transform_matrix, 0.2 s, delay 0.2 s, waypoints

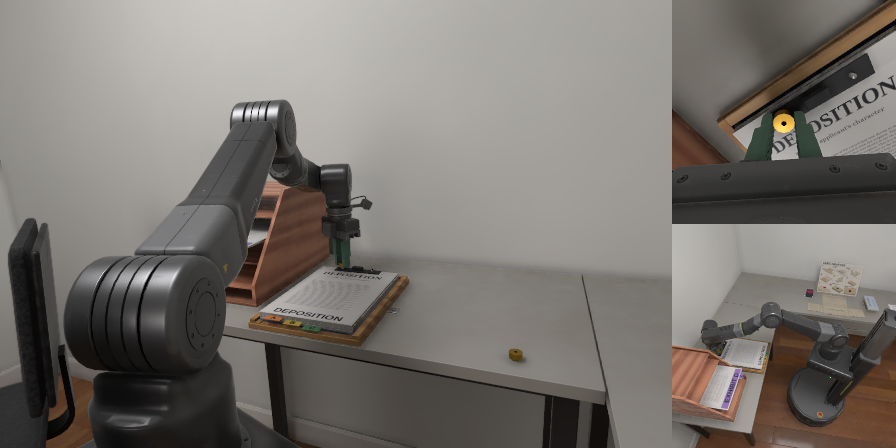R 722 328 838, 0 0 -100, -21 -98 0, 22. Base. Camera -119 -429 1209, 72 66 -23, 66 -75 -6
matrix: 0.978 -0.208 0.000 0.722 -0.208 -0.978 -0.003 0.328 0.001 0.003 -1.000 0.838; gripper: 0.022
base: 0.000 0.000 0.000

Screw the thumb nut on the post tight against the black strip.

matrix: 0.441 -0.898 0.004 0.722 -0.898 -0.441 -0.003 0.327 0.004 -0.002 -1.000 0.838; gripper: 0.017
